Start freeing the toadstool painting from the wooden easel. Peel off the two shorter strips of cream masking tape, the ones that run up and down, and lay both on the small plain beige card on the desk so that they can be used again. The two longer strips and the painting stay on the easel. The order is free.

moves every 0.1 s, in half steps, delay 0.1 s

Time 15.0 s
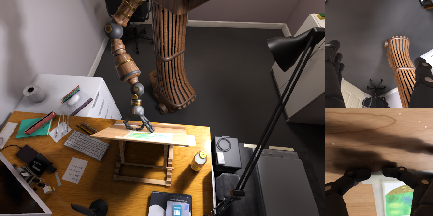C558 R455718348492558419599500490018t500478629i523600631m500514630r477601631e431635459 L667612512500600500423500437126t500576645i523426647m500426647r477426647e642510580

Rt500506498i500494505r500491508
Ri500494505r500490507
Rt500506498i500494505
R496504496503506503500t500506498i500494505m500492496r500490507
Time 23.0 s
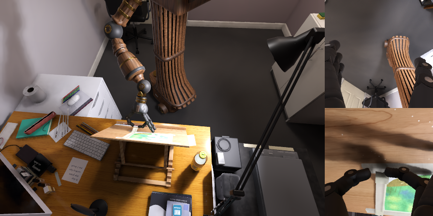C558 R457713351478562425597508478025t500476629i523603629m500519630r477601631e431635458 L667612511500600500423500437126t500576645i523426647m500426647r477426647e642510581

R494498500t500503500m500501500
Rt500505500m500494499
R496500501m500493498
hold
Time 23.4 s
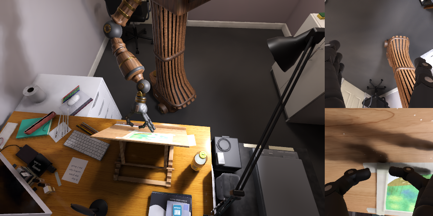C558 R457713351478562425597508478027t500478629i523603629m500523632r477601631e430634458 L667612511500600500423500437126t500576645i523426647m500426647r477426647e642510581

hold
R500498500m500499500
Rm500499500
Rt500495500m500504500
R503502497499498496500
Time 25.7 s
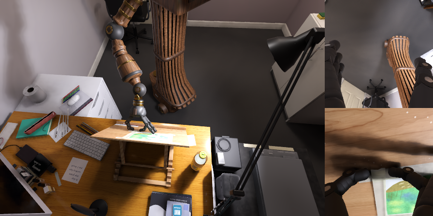C558 R458716347491559419598493484028t500476629i523603629m500522630r477602630e432636458 L667612512500600500423500437126t500576645i523426647m500426647r477426647e642510581

Rt500503500m500495500
R497502494t500502500m500495500
Rt500502500
Rt500503501m500497501
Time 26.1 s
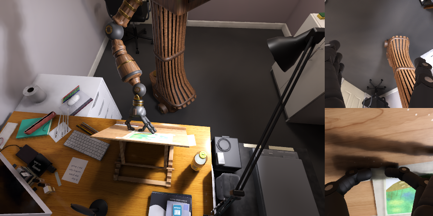C558 R458716346491559419598493484019t500480628i523603629m500517630r477602630e431636458 L667612512500600500423500437126t500576645i523426647m500426647r477426647e642510580

Rt500499500m500500501
Rt500501499i500499501m500497499r500499500
Rt500503499i500496503m500494498r500497502
Rt500504499i500493506m500493498r500494505
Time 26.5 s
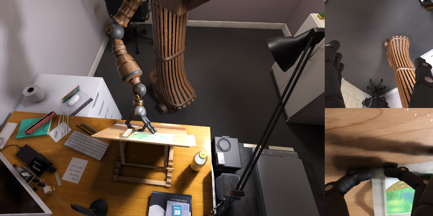C558 R458716346491559419598493484017t500480628i523603629m500515630r477601630e432636458 L667612512500600500423500437126t500576645i523426647m500426647r477426647e642510581

Ri500494505m500496498r500493506
Ri500494505m500495498r500493506
Rt500504498i500494505m500494497r500492506
Rt500505498i500494505m500493497r500492507
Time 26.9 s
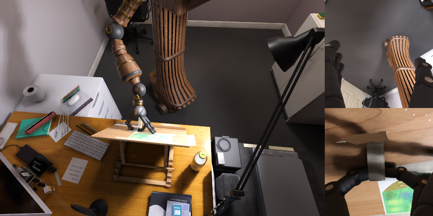C558 R459716346492558419599492485014t500481629i523598633m500513630r477600632e431636458 L667612512500600500423500437126t500576645i523426647m500426647r477426647e642510581

Ri500493505
Ri500492506m500493497r500494505
Rt500505498
hold
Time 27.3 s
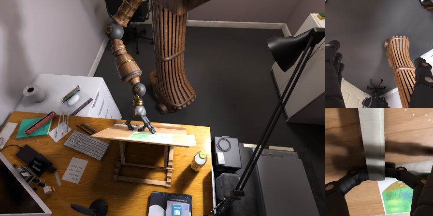C558 R459716346493558419599492485014t500482629i523597634m500513630r477599632e431635458 L667612512500600500423500437126t500576645i523426647m500426647r477426647e642510581

R495502497i500492506r500492506
hold
R493502498
R493500501
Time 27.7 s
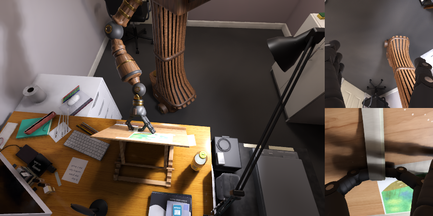C558 R459715346493558419599492486014t500482629i523596635m500513630r477598633e431635458 L667612512500600500423500437126t500576645i523426647m500426647r477426647e642510581

R494500503
R496500501t500505498m500492496r500493505
R497498503
R498496507
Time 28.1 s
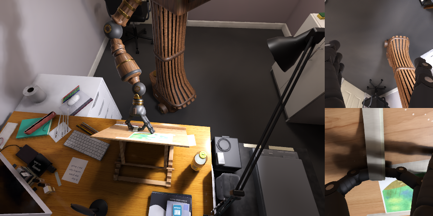C558 R458715347492559419599492485013t500482629i523593637m500513630r477594636e430634458 L667612511500600500423500437126t500576645i523426647m500426647r477426647e642510581

R498494507r500493504
R500494508r500493504
R499492511r500494504
Rr500493504
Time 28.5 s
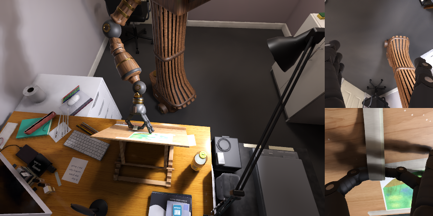C558 R458714349491559420598493484013t500482629i523589640m500513630r477586641e429633459 L667612511500600500423500437126t500576645i523426647m500426647r477426647e642510581

Rr500495502
Rt500506497r500499501
Rr500498501
R501498501
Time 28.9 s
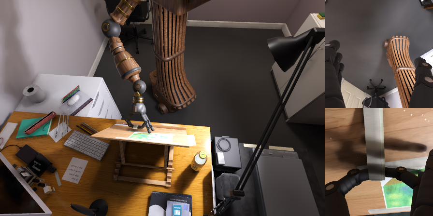C558 R458713349491559420598493484013t500482629i523589640m500513630r477583644e428632459 L667612511500600500423500437126t500576645i523426647m500426647r477426647e642510581

R504488510r500501499
R507478520500498500500r500500499
R513468526
R521456527501498501500r500497501
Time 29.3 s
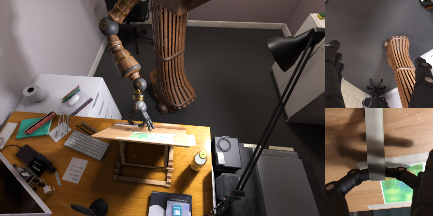C558 R459710352491559420599493484013t500482629i523589640m500513630r477580644e426630459 L667612511500600500423500437126t500576645i523426647m500426647r477426647e642510581

R534446526501494504500
R545440524501492504500
R558438520503492503500
R567436515503492503500
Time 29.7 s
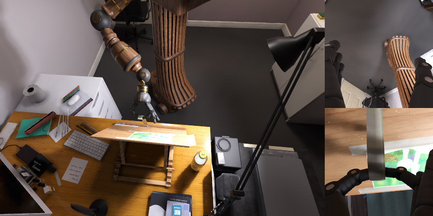C558 R468698358493559420599496489013t500482629i523589640m500513630r477578645e419619455 L667612511500600500423500437126t500576645i523426647m500426647r477426647e642510580

R573438507503490506500
R578446497503488506500
R580454485503486506500
R584462474503488506500
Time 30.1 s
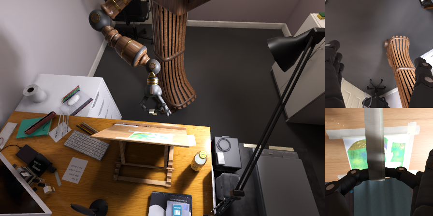C558 R485685358498561421600500497013t500482629i523589640m500513630r477578645e420615450 L667612511500600500423500437126t500576645i523426647m500426647r477426647e642510580

R584470465503488506500
R584474459503488506500
R585474457503488506500
R583476455503488506500
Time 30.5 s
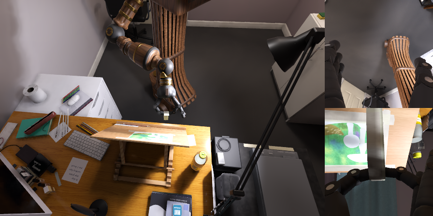C558 R504679350502563422600504506013t500482629i523589640m500513630r477578645e434634451 L667612511500600500423500437126t500576645i523426647m500426647r477426647e642510581

R582474456503488506500
R582474456501488504500
R580472458501488504500
R580468461503490506500
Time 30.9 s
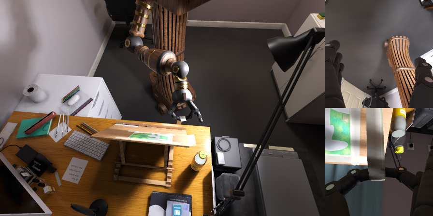C558 R522673340506565424599508515013t500482629i523589640m500513630r477578645e457648447 L667612511500600500423500437126t500576645i523426647m500426647r477426647e642510581

R582466459503490506500
R582468459503488506500
R576470462501490504500
R567470464501492504500
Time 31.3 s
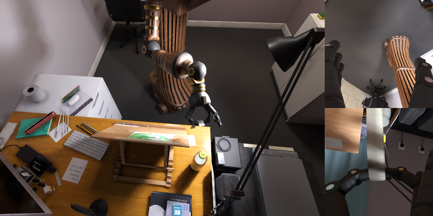C558 R540666331509567426596512523013t500482629i523589640m500513630r477578645e481651439 L667612511500600500423500437126t500576645i523426647m500426647r477426647e642510581

R556474469503492503500
R547478474501492501500
R537484481501494501500
R525488486
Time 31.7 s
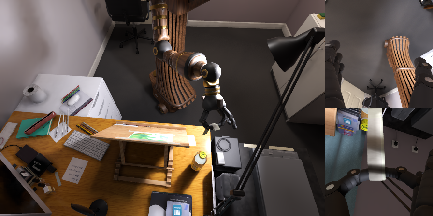C558 R553661324512568428595514529013t500482629i523589640m500513630r477578645e496648433 L667612511500600500423500437126t500576645i523426647m500426647r477426647e642510581

R512494492499498501500
hold
R499500501500500500500
R499498501
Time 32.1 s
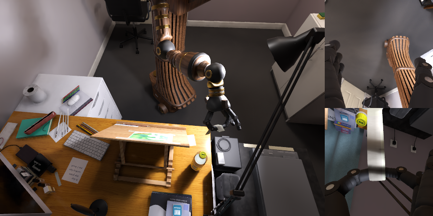C558 R555660323512568428594515530013t500482629i523589640m500513630r477578645e501647432 L667612511500600500423500437126t500576645i523426647m500426647r477426647e642510581

hold
R500504500 L500504500
R500514500e500514500 L500514500e500514500
R501526501e500528500 L500526500e499528501
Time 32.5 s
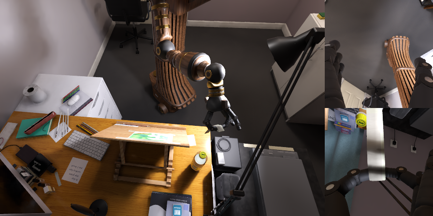C558 R555661323512568428594515530013t500482629i523589640m500513630r477578645e501646432 L667613511500600500423500437126t500576645i523426647m500426647r477426647e642510580

R500534500e500538500 L500534500e499538501
R500540500e500540500 L500540500e500540500
R499548501e499542501 L499548501e504544499
R499548501e499542501 L499548501e504544499
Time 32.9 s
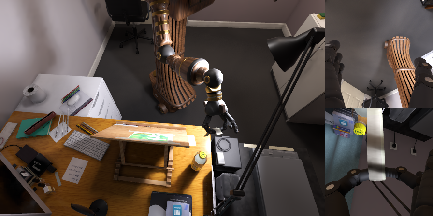C558 R555669323512568428594515530013t500482629i523589640m500513630r477578645e501654432 L667621511500600500423500437126t500576645i523426647m500426647r477426647e642517580

R500544500e500542500 L500544500e501542499
R500540500e500540500 L500540500e500542500
R500538500e500540500 L500540500e500540500
R500536500e500540500 L499538501e499540501
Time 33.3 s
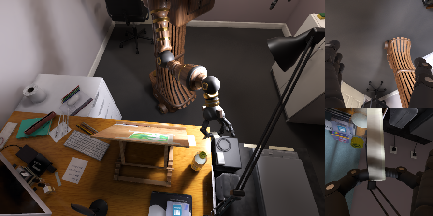C558 R555680323512568428594515530013t500482629i523589640m500513630r477578645e501664432 L667631511500600500422500437126t500576645i523426647m500426647r477426647e643527580

R500538500e500540500 L499538501e499540501
R499540501e500540500 L500540500e500540500
R499538501e500540500 L500538500e500540500
R500538500e500540500 L500538500e500540500
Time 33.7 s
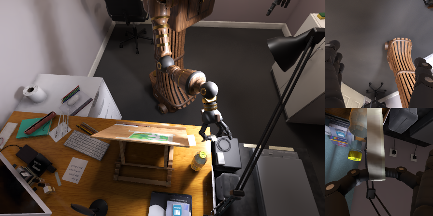C558 R555689323512568428594515530013t500482629i523589640m500513630r477578645e501673432 L667641511500600500422500437126t500576645i523426647m500426647r477426647e643536580

R500536500e501540499 L500536500e499538501
R500538500e500540500 L499538501e500540500
R500538500e500540500 L499538501e500540500
R499538501e500540500 L500538500e500540500
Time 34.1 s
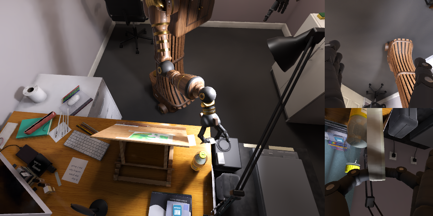C558 R555697323512568428594515530013t500482629i523589640m500513630r477578645e501681432 L667649511500600500423500437126t500576645i523426647m500426647r477426647e643545580

R499540501e500540500 L500540500e500540500
R500540500e500540500 L500540500e500540500
R500540500e500540500 L499540501e500540500
R500538500e500540500 L499538501e500540500
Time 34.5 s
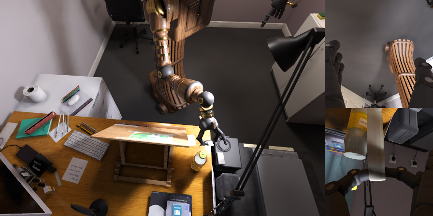C558 R555706323512568428594515530013t500482629i523589640m500513630r477578645e501690432 L667658511500600500423500437126t500576645i523426647m500426647r477426647e643554580

R499536501e500540500 L500536500e499540501
R499530501e500538497 L500530500e496538501
R500522500e502530496 L500522500e494530503
R500510500e501516499 L499512501e496516501
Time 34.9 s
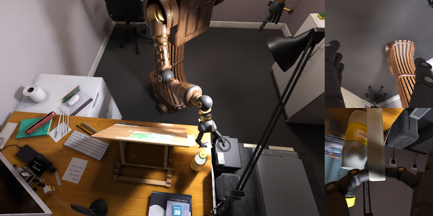C558 R555714323512568428594515530013t500482629i523589640m500513630r477578645e500699432 L667666511500600500423500437126t500576645i523426647m500426647r477426647e642563580

hold
hold
hold
L500500500
